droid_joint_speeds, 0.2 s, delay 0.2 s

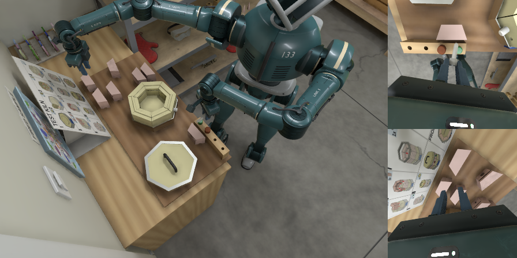R joints 114 73 -122 46 -79 88 -139, 400 -689 992, 0 -1 -100, -94 -33 0, 28. L joints 95 -8 -96 91 -85 83 -117, 327 -131 955, 0 0 -100, -59 -81 0, 17. Torso joints 395. Base. Camera 831 69 1872, -41 -21 -89, -48 88 2

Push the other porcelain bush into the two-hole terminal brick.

[0.00, 0.00, 0.00, 0.00, 0.00, 0.00, 0.00, 0.75, -0.14, -0.08, -0.26, 0.31, -0.85, -0.60, -0.01, 0.92, 0.000, 0.000, 0.000, 0.00]
